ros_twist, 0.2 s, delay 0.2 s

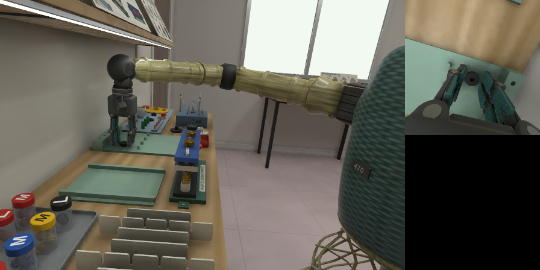R 815 -304 35, 0 0 -100, 100 -8 0, 37. Base. Camera 616 493 315, -8 -95 -30, -100 6 7

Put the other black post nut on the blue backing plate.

twist: {linear: {x: -0.004, y: 0.001, z: -0.002}, angular: {x: -0.04, y: 0.00, z: 0.04}}
gripper: {position: 0.022}
cmd_vel: {linear: {x: 0.000, y: 0.000}, angular: {z: 0.00}}
